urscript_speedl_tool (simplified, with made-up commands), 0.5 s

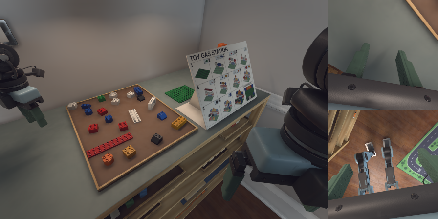R 161 243 104, 0 100 0, 99 0 -13, 110. L -420 313 366, 0 100 -1, 93 0 -38, 45. Base. Head 7 36. Camera 421, 0 59 81, 100 0 0

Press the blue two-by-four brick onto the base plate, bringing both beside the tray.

right: speedl(in_tool([0.000, 0.000, 0.000, 0.00, 0.00, 0.00]), a=5)
right: rq_move(0)
left: speedl(in_tool([0.023, -0.146, 0.071, 0.00, 0.00, -1.64]), a=5)
left: rq_move(150)
set_base([0.000, 0.000, 0.000])
set_head([0.00, 0.00])
